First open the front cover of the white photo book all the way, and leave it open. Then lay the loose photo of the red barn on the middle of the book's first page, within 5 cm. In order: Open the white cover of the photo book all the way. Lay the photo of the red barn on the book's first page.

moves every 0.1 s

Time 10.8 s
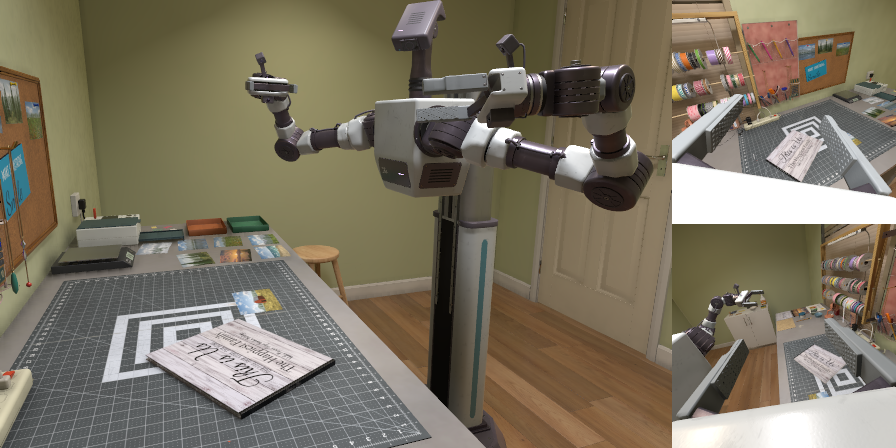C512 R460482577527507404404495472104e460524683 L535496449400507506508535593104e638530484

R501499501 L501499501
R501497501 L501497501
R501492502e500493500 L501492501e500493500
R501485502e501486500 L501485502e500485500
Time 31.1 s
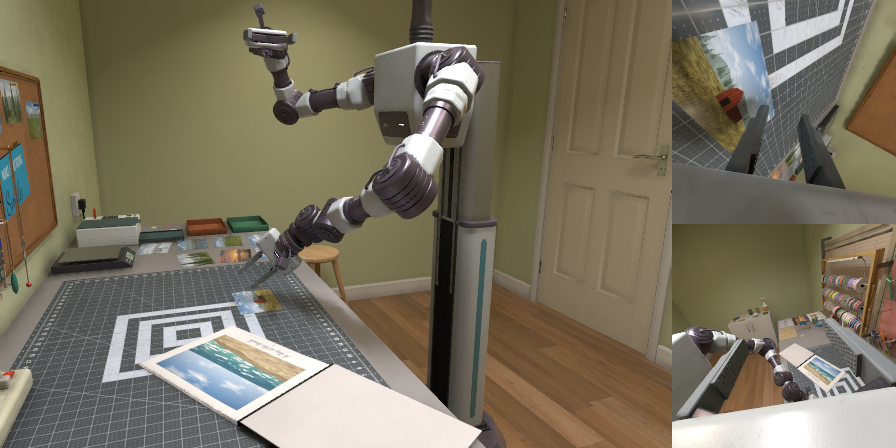C512 R460450577528507404404495472104e461492684 L443602536424565508436424507038e536533481

hold
L501505500
L501512500
L501517500
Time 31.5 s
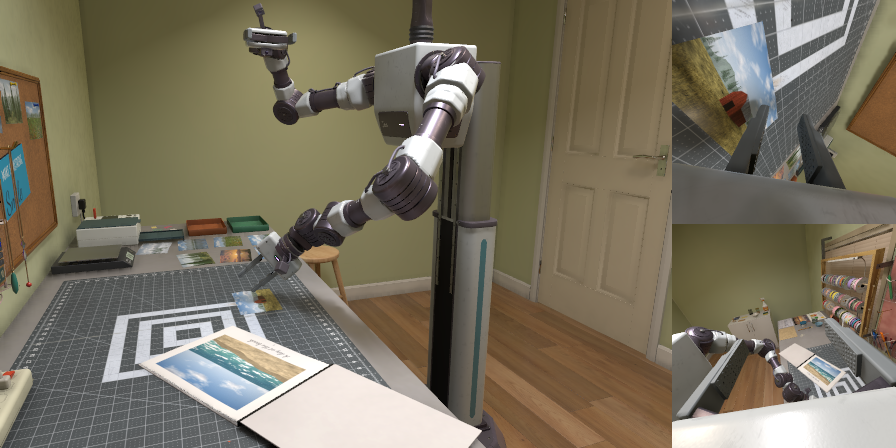C512 R460450577528507404404495472104e461492684 L443605536424565508436424507038e536534482

L501517500
L501514500500500501500
L504512500
L513507500
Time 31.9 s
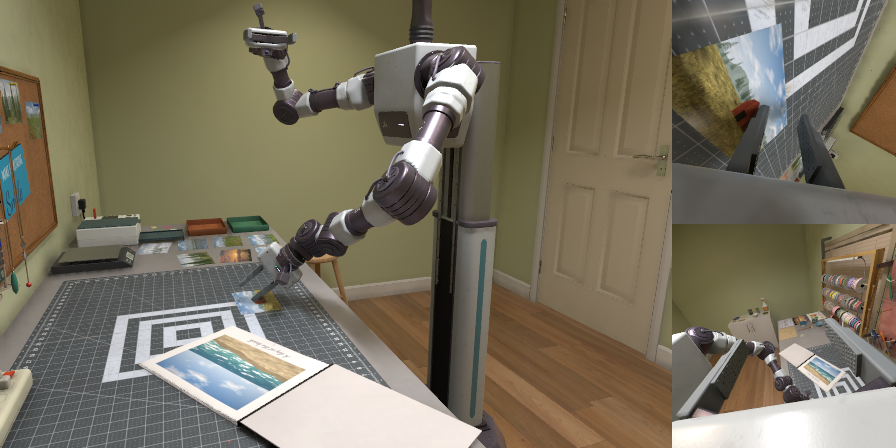C512 R460450577528507404404495472104e461492684 L443611536423564508437423507037e536537485

L524503500
L534503499
L540503500
L543503499e522501489
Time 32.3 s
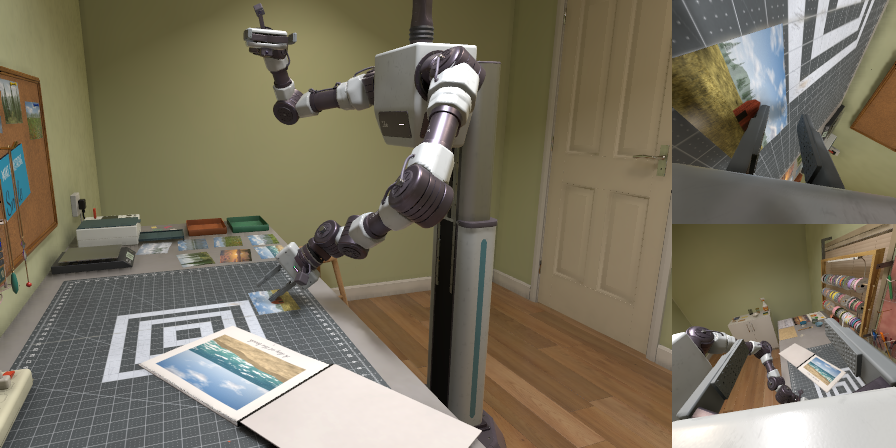C512 R460450578528507404404495472104e461492684 L456611537423563508437423507037e544538482

L544503500500501499500
L543503500
L543503500
L543504500
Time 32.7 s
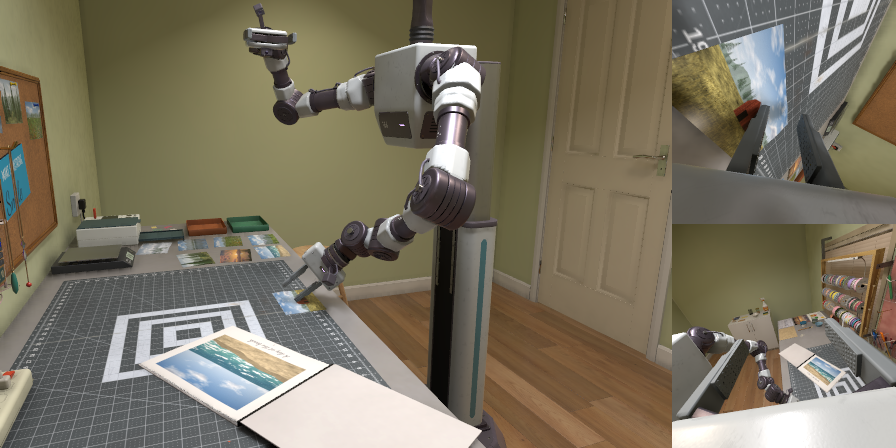C512 R460450577528507404404495472104e461492683 L472611537423563509437423507037e553539478

L544504501
L544504500
L544504500e523501498
L537504500
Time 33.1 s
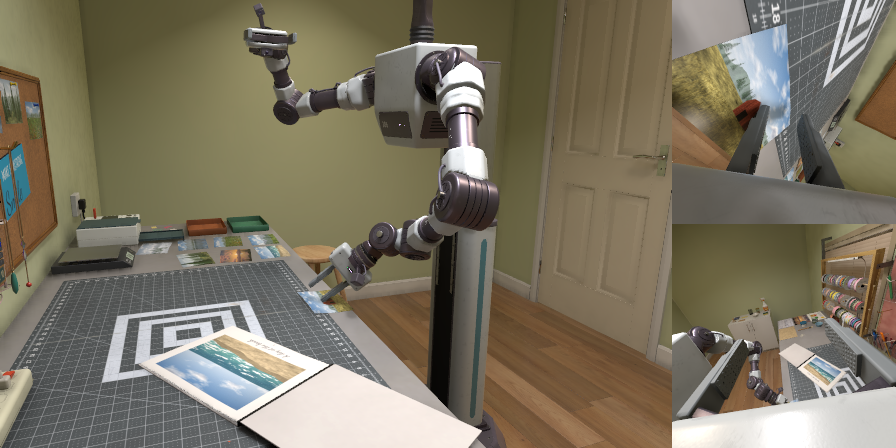C512 R460450577528507404404495472104e461492683 L488611537423564509437423507037e564540477

L528501500
L517493500
L510485500
L513481501500500502500
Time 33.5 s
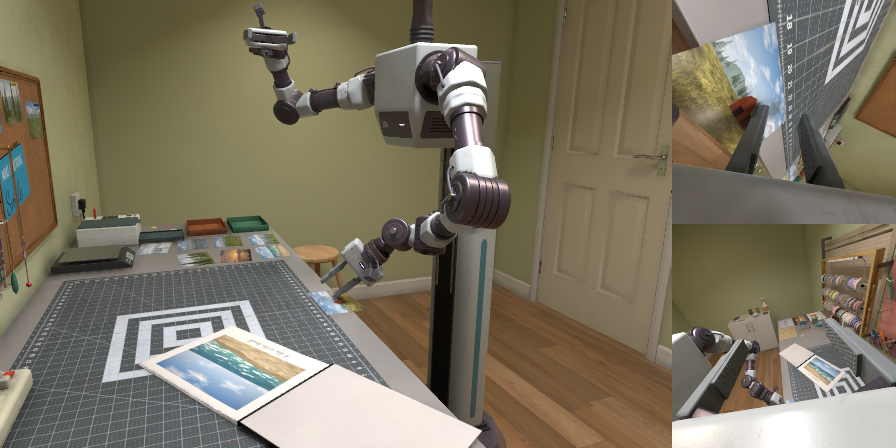C512 R460450577528507404404496472104e461492683 L494607537424564509437423508038e569540477

L525484501500501505500
L535490502501500511500
L539494501502500516500
L538498501502500519500
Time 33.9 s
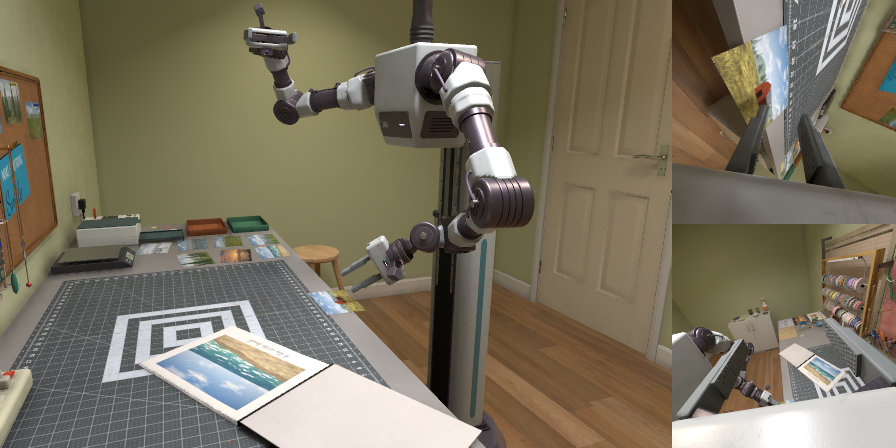C512 R460450577528507404404495472104e461492684 L508604538415551510449414507038e581541478

L533502500502500520500
L524512501503500519500e527517526
L515522501503500518500e525520533
L503526502502500512500e517520533
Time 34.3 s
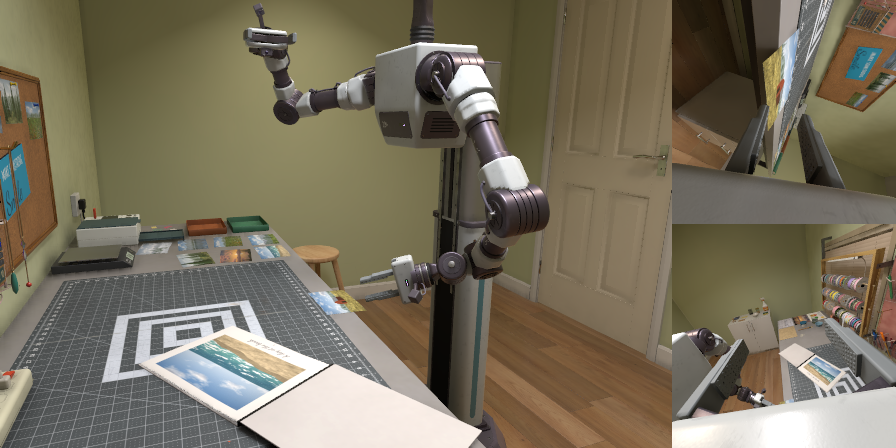C512 R460450577528507404404496472104e460492683 L516610538405527512473404503038e592547488

L492522502500500506500e506516525
L483513502e497510514
L482505502500500500500e492506505
L481500502
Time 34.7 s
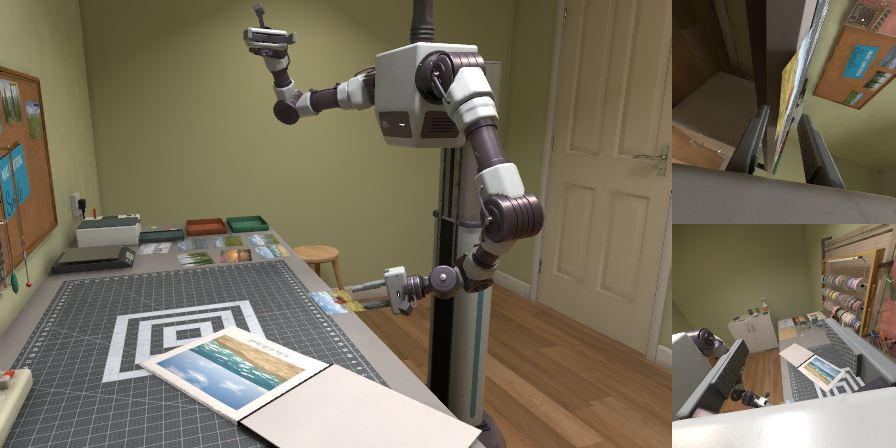C512 R460450577528507404404495472104e460492683 L509615539404524512476403503038e592551495

L484500502
R502499500 L490499502
hold
hold
hold
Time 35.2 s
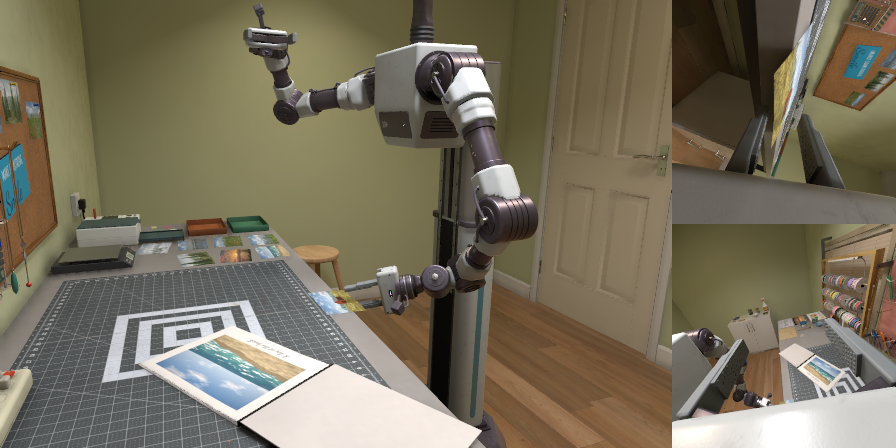C512 R460450577528507404404495472104e460492683 L506614540404524512476403503038e590552495

hold
L500499499500500500462
L499499500
L498499500
hold
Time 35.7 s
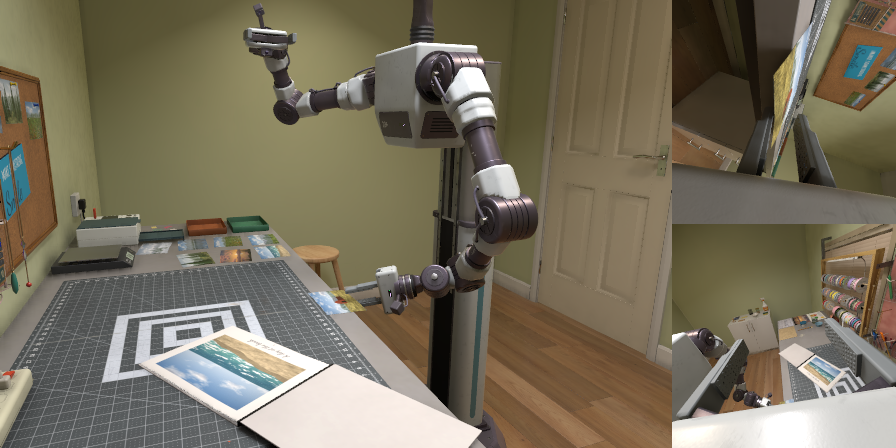C512 R460450577527507404404495472104e460492683 L505614540404525512476403503023e590552495

L499498500
L499497501
L499492500
L500485500500500498500
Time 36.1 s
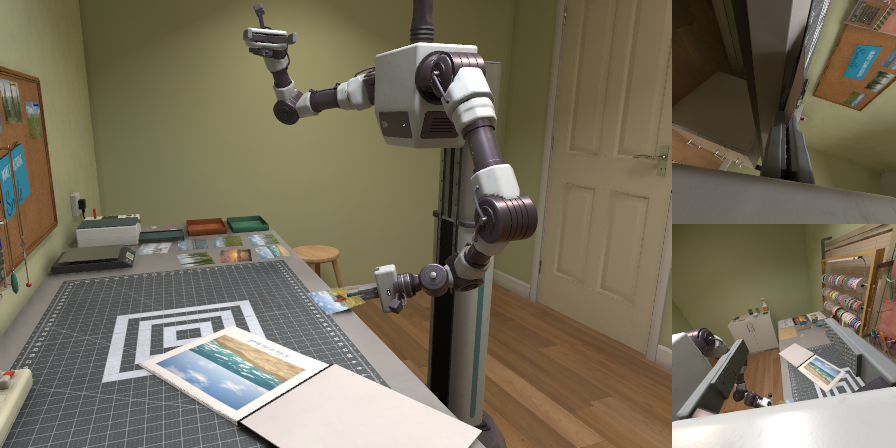C512 R460450577528507404404495472104e460492683 L504613540404525512476403503002e589551494

L501477500499500497500
L501472500499500496500
L501474500500500496500
L501480500
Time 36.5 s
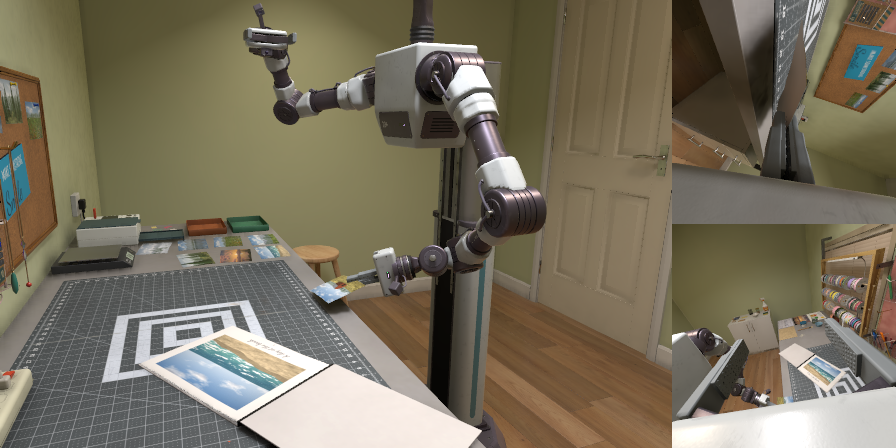C512 R460450577528507404404495472104e460492683 L504603540405530512470405504002e591546487

L501489500500500499500
hold
hold
hold
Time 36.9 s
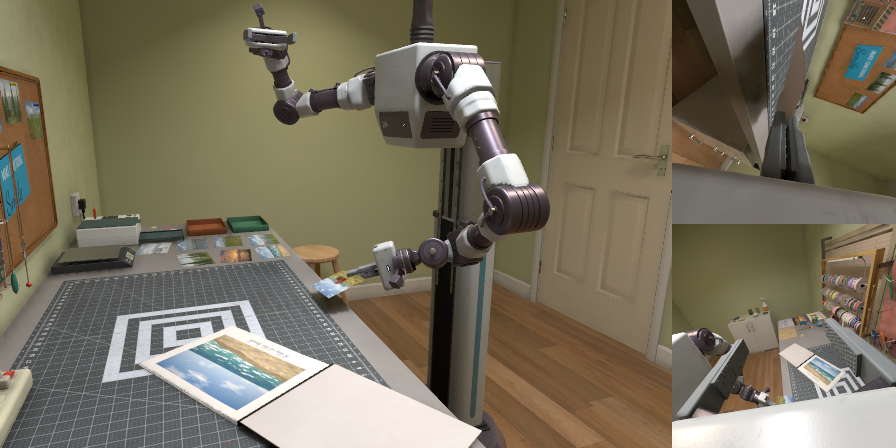C512 R460450577528507404404495472104e460492683 L505601540406531512469405504002e591545485

L496499492500497499500
L490498481500494498500
L482497468500490497500e490497493
L476496459500486495500
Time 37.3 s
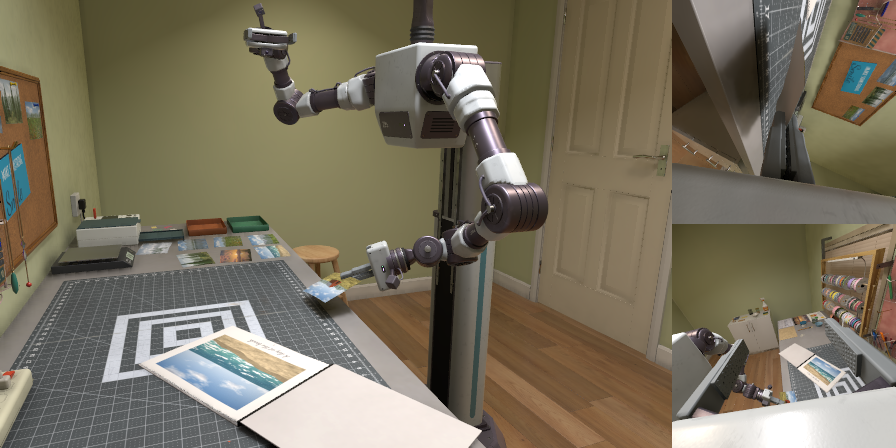C512 R460450577527507404404495472104e460492683 L499600531406534502466406500002e589544484

L472495452500485494500
L471494449500485494500
L471495449500486495500
L471495449500486495500
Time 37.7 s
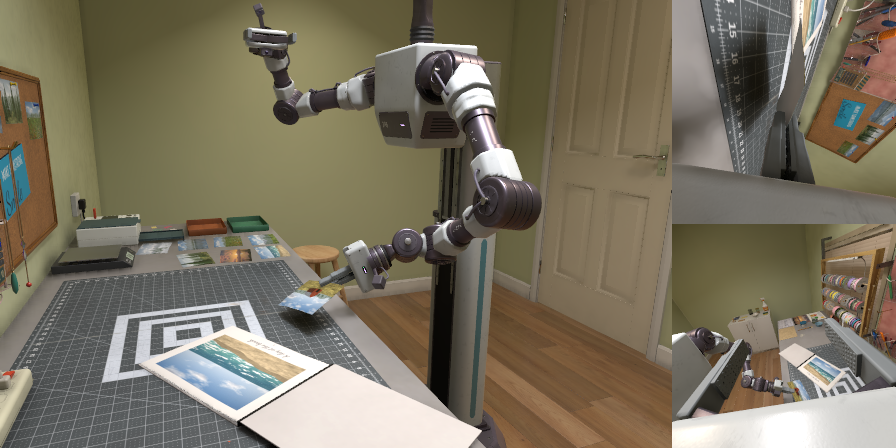C512 R460450577528507404404495472104e460492683 L487598510410541483460409493002e584542479

L471495450501488496500
L470494450501489496500e479485483
L471494450501491497500e479482482
L471494450501492497500
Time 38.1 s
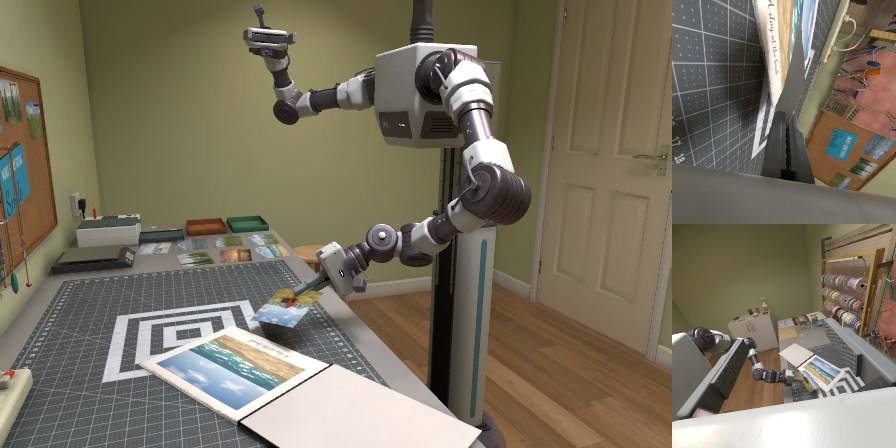C512 R460450577527507404404496472104e460492683 L475596489416545471457411485002e577536473

L472495451501494497500
L471495452501495498500
L473500455
L477507461501498499500
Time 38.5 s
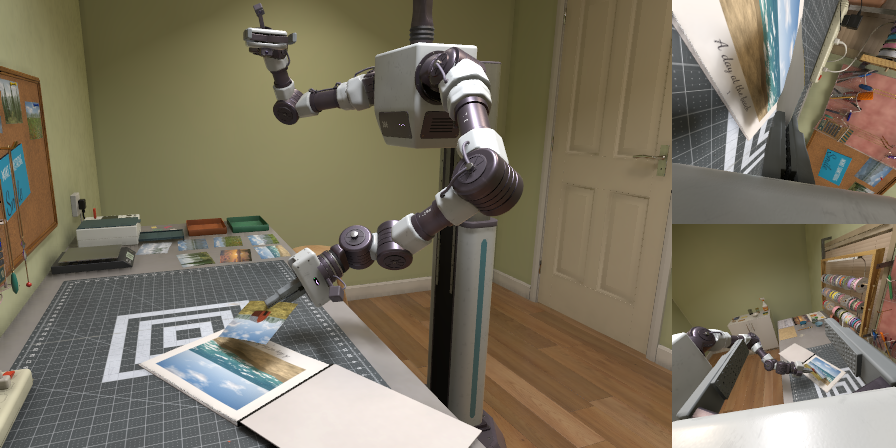C512 R460450577527507404404495472104e461492684 L463596470419547466456412482002e571530468

L482514468500499499500
L485519476
L490522483
L493522487
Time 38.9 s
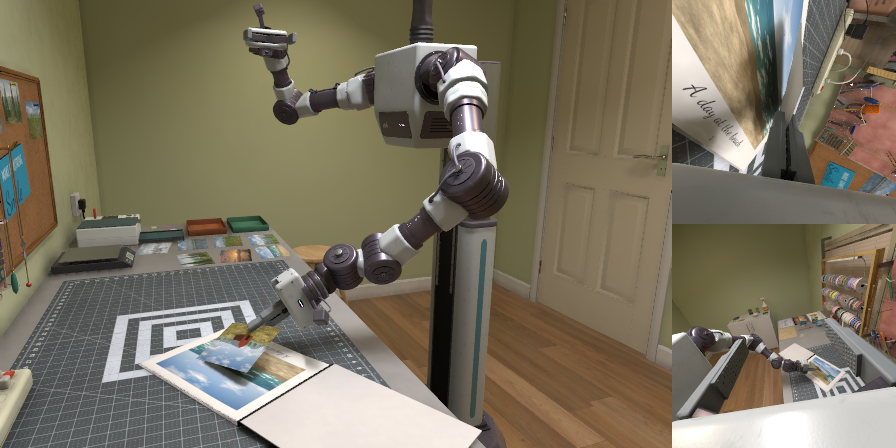C512 R460450577527507404404495472104e461492684 L457604460419548466456412482002e565531469

L495520491
L496517493
L498510497
hold
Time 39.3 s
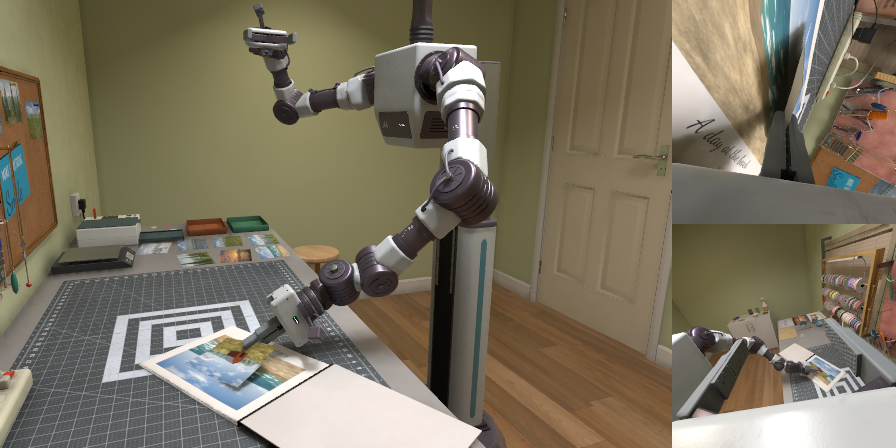C512 R460450577527507404404495472104e461492684 L456610457419548466456412482002e562535473

hold
hold
L501499500
L501498500500500500540
L502495500500500500540
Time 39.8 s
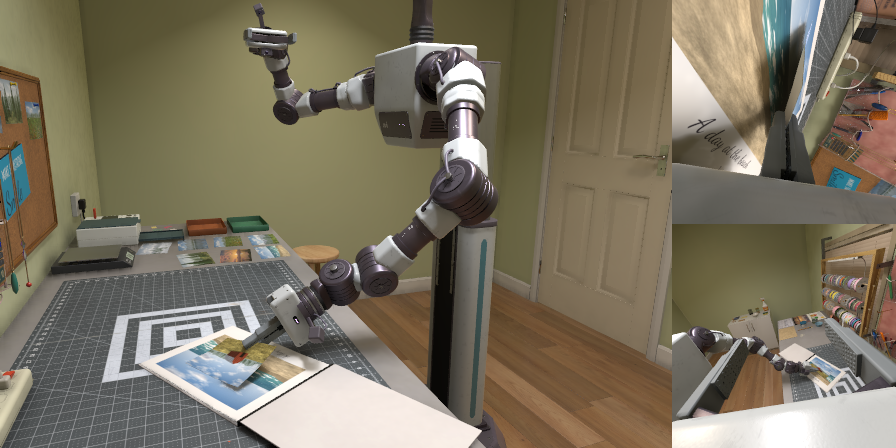C512 R460450577527507404404495472104e461492684 L456610457419548466456412482003e562535473

L503492501500500500540
L505491502501500499540
L508491504501500498540
L515490506501500497540e508487489
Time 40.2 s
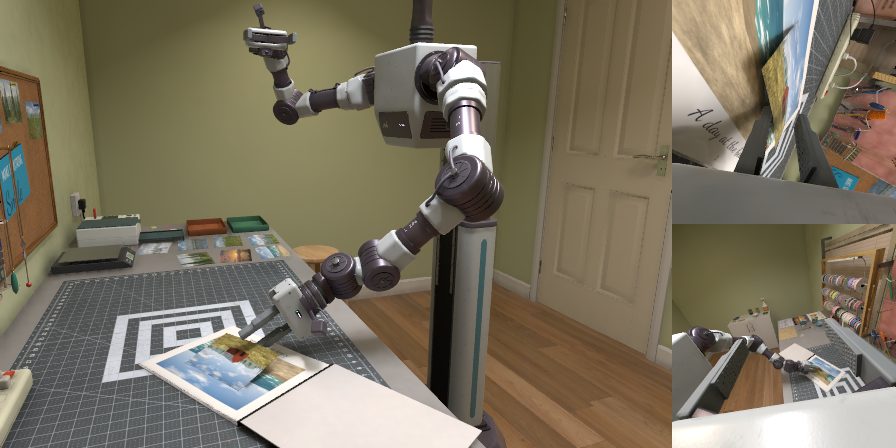C512 R460450577528507404404495472104e461492684 L457607458420549466454413481034e564532470

L522489509501500496540
L529486511502500496540
L533483514502500496540
L535476514502500497540
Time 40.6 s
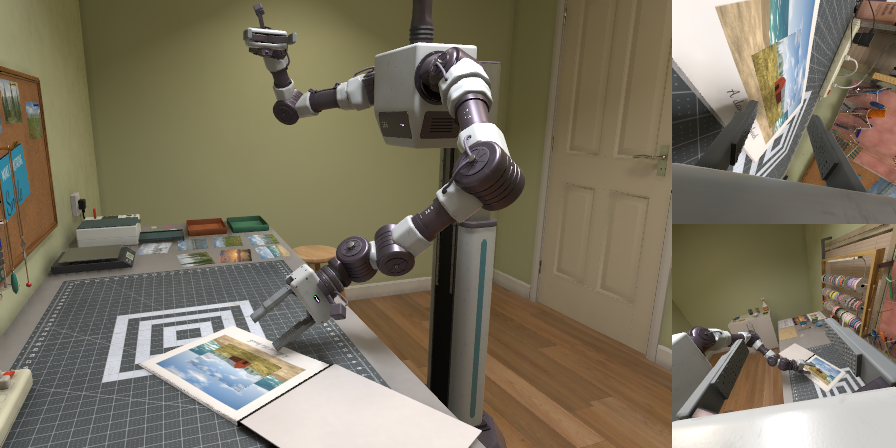C512 R460450577528507404404495472104e461492684 L468602462423555467450416479070e572525465

L534470514501500497534
L530466512
L524464511
L518467508
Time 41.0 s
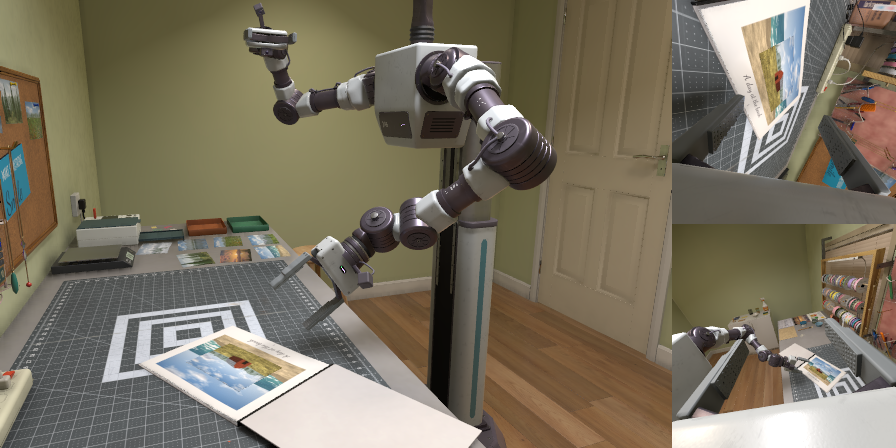C512 R460450577528507404404495472104e461492684 L480589468425557468447418478104e582515460

L513473506
L507484503
L503494501
hold
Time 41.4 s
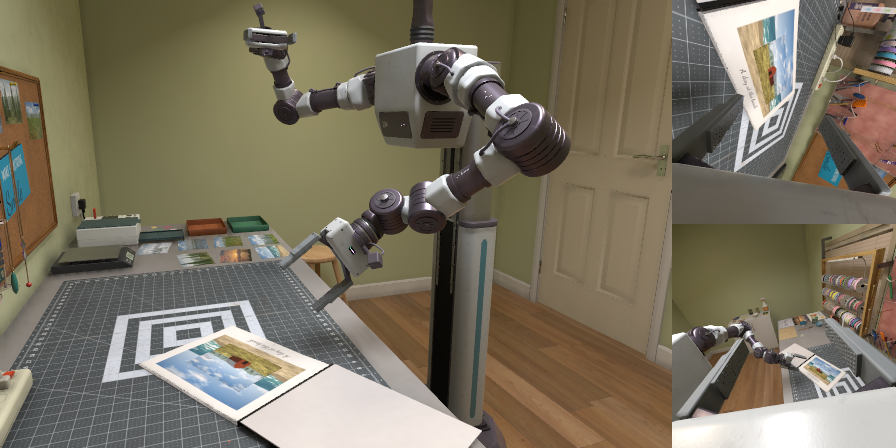C512 R460450577528507404404495472104e460492683 L484581469425557468447418478104e585510458

hold
hold
L501499501
hold
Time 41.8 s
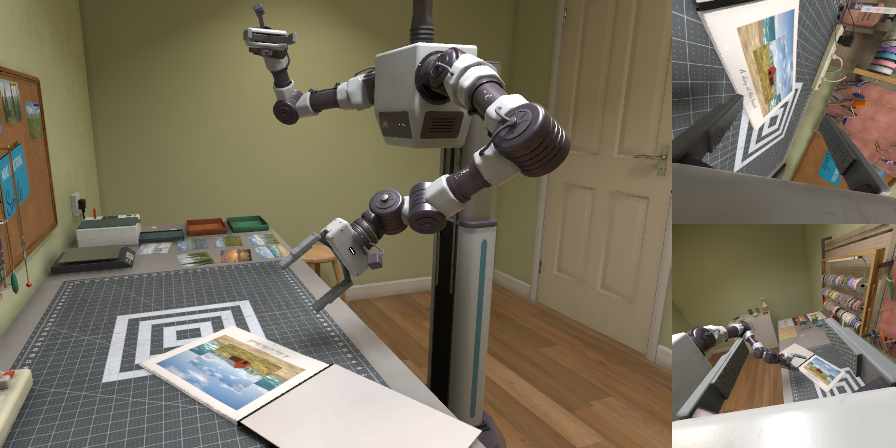C512 R460450577528507404404495472104e460492683 L484582469424557468447418478104e585510458

hold
hold
hold
hold
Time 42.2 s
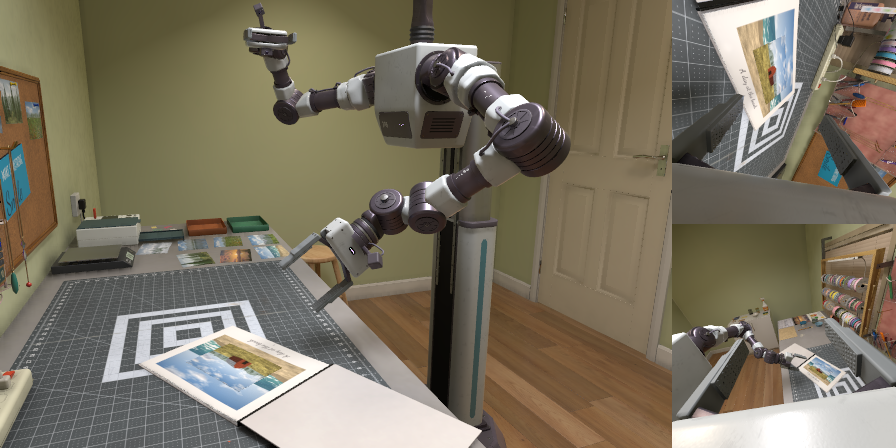C512 R460450577528507404404495472104e460492683 L484582469424557468447418478104e585510458

done
